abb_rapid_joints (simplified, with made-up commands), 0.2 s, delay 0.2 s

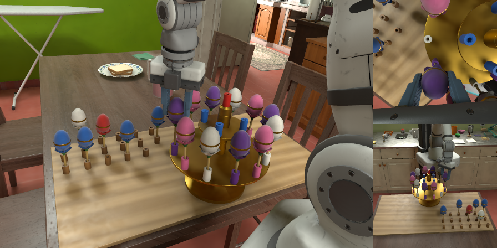R joints 17 17 125 -6 34 53, 461 -135 241, 4 -8 -100, -90 -43 0, 40. Torso joints 542. Base. Camera 77 297 535, 55 -68 -49, -75 -66 7
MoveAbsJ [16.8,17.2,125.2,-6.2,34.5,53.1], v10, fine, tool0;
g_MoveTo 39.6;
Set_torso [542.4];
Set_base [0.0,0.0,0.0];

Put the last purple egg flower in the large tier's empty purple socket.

MoveAbsJ [15.9,20.2,125.1,-8.8,32.6,56.1], v60, fine, tool0;
g_MoveTo 51.6;
Set_base [0.1,0.0,0.0];
